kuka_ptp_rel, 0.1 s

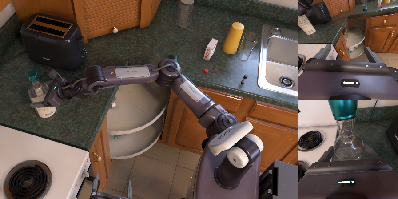R joints 103 33 -91 70 -45 -24 -66, 801 -177 530, 88 5 -48, 6 -100 1, 95. L joints 26 71 -23 136 -37 14 -122, 408 46 462, 26 -91 -31, -94 -17 -29, 110. Torso joints 601. Camera 237 407 1494, 12 -59 -80, -96 -28 6

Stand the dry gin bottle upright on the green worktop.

R: PTP_REL {A1 -0.01, A2 -0.03, A3 -0.01, A4 -0.05, A5 0.01, A6 0.02, A7 -0.01}
R: GRIP(109.5)
